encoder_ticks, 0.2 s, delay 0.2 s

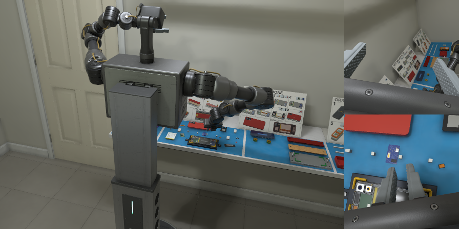R joints 65 51 -112 111 -13 -42 -81, 502 -259 72, 54 21 -81, 35 -94 -1, 17. L joints 104 35 -38 137 -64 -14 -62, 406 27 735, 46 -88 -7, -82 -39 -42, 110. Torso joints 863. Base. Camera -1124 -441 1033, 85 23 -47, 28 -96 3
2785,2629,775,3313,1895,1570,1123,17,3230,2441,1613,3609,1315,1889,1340,110,863,0,0,2048

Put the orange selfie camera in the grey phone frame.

2778,2591,830,3307,1727,1440,1411,17,3230,2440,1613,3609,1315,1889,1340,110,863,0,0,2048
